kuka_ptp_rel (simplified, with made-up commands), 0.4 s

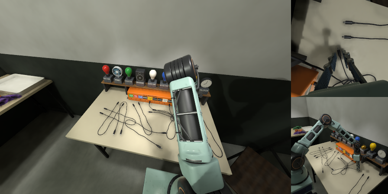R joints -22 52 -39 95 35 39 26, 583 -92 857, 9 -15 -99, -84 -54 0, 26. Torso joints 371. Base. Camera 2 151 1513, 72 14 -68, 19 -98 0

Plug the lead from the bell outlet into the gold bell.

PTP_REL {A1 0.92, A2 1.61, A3 1.22, A4 -0.49, A5 0.59, A6 -1.14, A7 -0.50}
GRIP(0.0)
